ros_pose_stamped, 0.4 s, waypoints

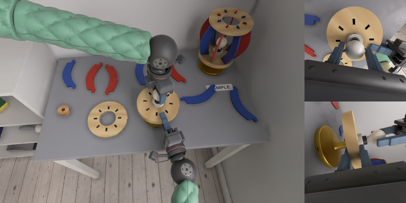R 686 117 88, 62 78 0, 0 0 100, 22. L 727 164 158, -1 0 -100, -56 -83 0, 53. Base. Camera 425 -6 697, 42 28 -86, 55 -84 0
right_pose: {position: {x: 0.6856, y: 0.1172, z: 0.0876}, orientation: {x: 0.233, y: 0.667, z: 0.668, w: 0.234}}
right_gripper: {position: 0.0221}
left_pose: {position: {x: 0.7266, y: 0.1640, z: 0.1581}, orientation: {x: 0.956, y: -0.292, z: -0.003, w: 0.002}}
left_gripper: {position: 0.0532}
base: {forward: 0.0000, left: 0.0000, turn_left: 0.000}

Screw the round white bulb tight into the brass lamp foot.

right_pose: {position: {x: 0.6853, y: 0.1171, z: 0.0862}, orientation: {x: 0.231, y: 0.672, z: 0.664, w: 0.233}}
right_gripper: {position: 0.0001}
left_pose: {position: {x: 0.7270, y: 0.1637, z: 0.1581}, orientation: {x: 0.994, y: 0.108, z: -0.004, w: 0.000}}
